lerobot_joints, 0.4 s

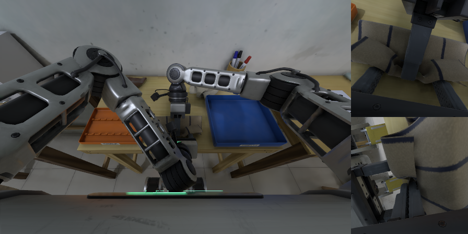R joints 70 13 -88 82 108 -98 -19, 312 -7 37, -63 1 -78, 78 -1 -63, 2. L joints 82 -6 -126 125 -150 107 142, 308 -9 26, 77 -1 -64, -1 -100 0, 80. Torso joints 331. Base. Head 0 56. Camera 111 0 441, 56 0 -83, 0 -100 0
{"right_j1.pos": 69.7, "right_j2.pos": 13.2, "right_j3.pos": -88.2, "right_j4.pos": 82.5, "right_j5.pos": 107.5, "right_j6.pos": -97.9, "right_j7.pos": -18.8, "right_grip.pos": 2, "left_j1.pos": 81.7, "left_j2.pos": -6.5, "left_j3.pos": -126.4, "left_j4.pos": 125.2, "left_j5.pos": -150.1, "left_j6.pos": 107.0, "left_j7.pos": 141.6, "left_grip.pos": 73, "t1.pos": 330.5, "forward.pos": 0.0, "left.pos": 0.0, "turn_left.pos": 0.0, "pan.pos": -0.1, "tilt.pos": 56.1}

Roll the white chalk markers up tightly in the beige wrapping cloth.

{"right_j1.pos": 69.6, "right_j2.pos": 13.2, "right_j3.pos": -88.2, "right_j4.pos": 82.4, "right_j5.pos": 107.5, "right_j6.pos": -97.8, "right_j7.pos": -18.9, "right_grip.pos": 0, "left_j1.pos": 81.6, "left_j2.pos": -6.7, "left_j3.pos": -125.3, "left_j4.pos": 126.5, "left_j5.pos": -149.2, "left_j6.pos": 108.3, "left_j7.pos": 141.8, "left_grip.pos": 73, "t1.pos": 330.5, "forward.pos": 0.0, "left.pos": 0.0, "turn_left.pos": 0.0, "pan.pos": -0.2, "tilt.pos": 56.0}
